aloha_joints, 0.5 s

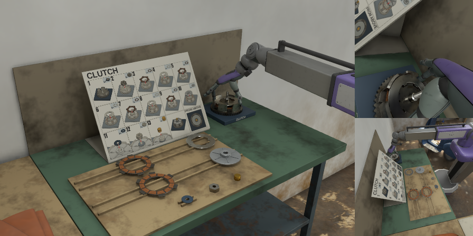R joints 3 89 285 28 -65 -51, 884 47 60, -2 0 -100, 74 67 -2, 93, tips 15 -13 120, 25 130 103, 4 95 125, -15 127 108, -32 110 92. Torso joints 638. Base. Camera -258 863 656, 80 -42 -44, -46 -89 1
[0.050, 1.552, 0.285, 0.483, -1.130, -0.891, 1.00, 0.015, -0.013, 0.120, 0.025, 0.130, 0.103, 0.004, 0.095, 0.125, -0.015, 0.127, 0.108, -0.032, 0.110, 0.092, 0.638, 0.000, 0.000, 0.000]

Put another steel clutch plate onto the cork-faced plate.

[0.060, 1.540, 0.279, 0.528, -1.101, -0.923, 1.00, 0.014, -0.005, 0.122, 0.025, 0.130, 0.103, 0.004, 0.084, 0.125, -0.015, 0.127, 0.108, -0.032, 0.110, 0.092, 0.638, 0.000, 0.000, 0.000]
